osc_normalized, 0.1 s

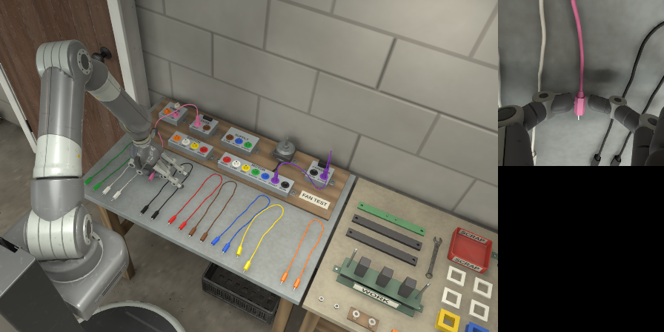R 544 148 7, 2 -10 -99, 18 -98 10, 17, tips 0 -21 158, 30 123 159, 0 19 160, -30 125 157. Base. Camera -219 -559 1289, 59 25 -77, 46 -89 6

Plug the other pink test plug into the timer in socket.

[0.000, 0.000, 0.000, 0.000, 0.000, 0.000, 0.79, 0.000, 0.015, 0.000, 0.000, 0.000, 0.000, 0.000, -0.018, 0.001, 0.000, 0.000, 0.000, 0.000, 0.000, 0.000]
